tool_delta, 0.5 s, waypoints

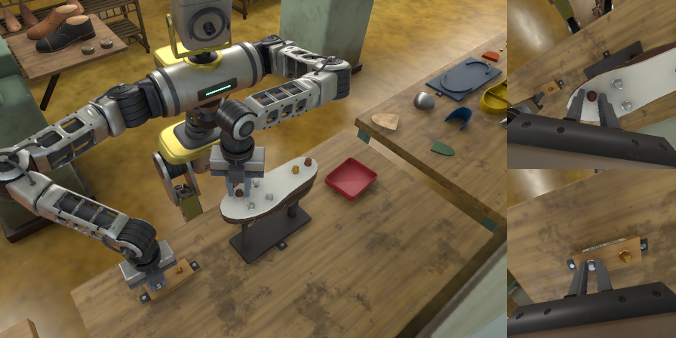R -228 828 375, 0 100 0, 83 0 56, 16. L -29 640 511, 0 100 0, 100 0 -5, 26. Base. Camera 862, 0 74 67, 100 -1 0

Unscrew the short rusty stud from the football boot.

R500500500500500500484 L500500500500501546500
